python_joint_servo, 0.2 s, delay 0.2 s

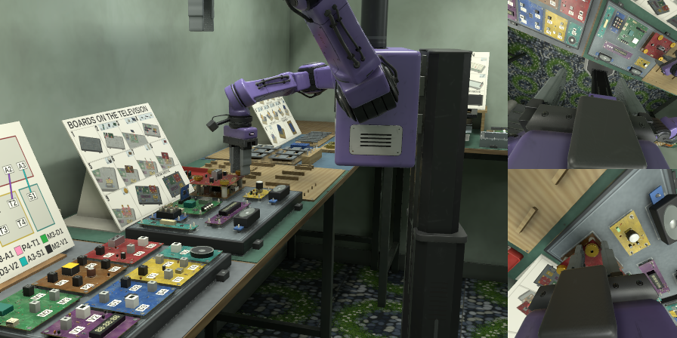R joints 79 69 91 129 -67 -103 -136, 391 -232 895, 0 0 -100, -75 67 0, 33. L joints 153 41 66 92 10 -140 102, 407 196 1287, 0 0 -100, 0 -100 0, 94. Torso joints 746. Base. Camera 133 1513 1275, 12 -97 -21, -99 -13 1
right.servo_j([1.370, 1.201, 1.593, 2.245, -1.169, -1.798, -2.373])
right.gripper.move(0.033)
left.servo_j([2.676, 0.712, 1.144, 1.605, 0.181, -2.438, 1.788])
left.gripper.move(0.094)
torso.move(0.746)
base.move(0.000, 0.000, 0.000)

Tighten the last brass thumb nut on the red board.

right.servo_j([1.360, 1.203, 1.604, 2.247, -1.172, -1.801, -2.742])
right.gripper.move(0.000)
left.servo_j([2.677, 0.713, 1.144, 1.607, 0.181, -2.438, 1.789])
